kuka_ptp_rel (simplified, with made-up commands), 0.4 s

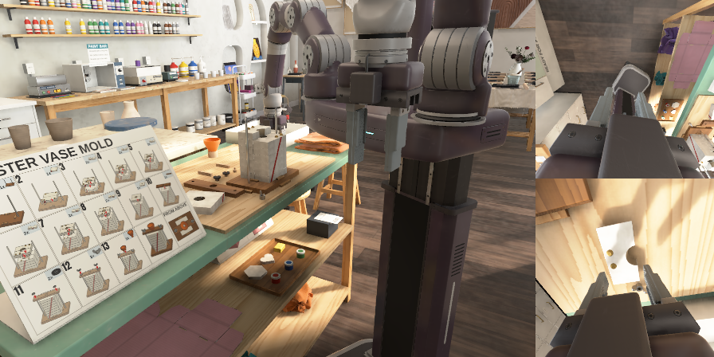R joints 99 50 24 83 0 23 -127, -7 -604 922, 0 0 -100, 47 -89 0, 64. L joints 20 -3 28 113 0 43 0, 339 288 1156, -1 -1 -100, 35 -94 0, 42. Torso joints 846. Base. Camera 700 655 1307, -45 -83 -34, -88 48 -3

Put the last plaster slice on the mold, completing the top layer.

R: PTP_REL {A1 0.48, A2 3.22, A3 0.33, A4 -2.18, A5 0.77, A6 -1.23, A7 -1.50}
